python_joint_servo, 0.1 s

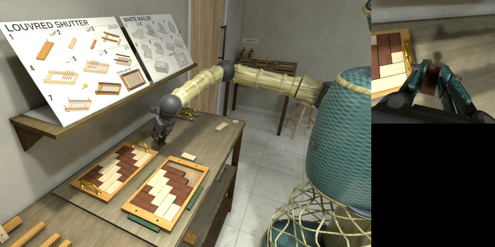R joints 97 24 83 92 68 99 114, 853 -63 94, 34 -38 -86, -74 -67 0, 32. Torso joints 521. Camera 617 797 634, 11 -87 -47, -99 -13 0
arm.servo_j([1.694, 0.426, 1.449, 1.610, 1.195, 1.722, 1.993])
arm.gripper.move(0.032)
torso.move(0.521)

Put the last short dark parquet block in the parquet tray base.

arm.servo_j([1.706, 0.419, 1.451, 1.700, 1.187, 1.684, 1.933])
arm.gripper.move(0.023)
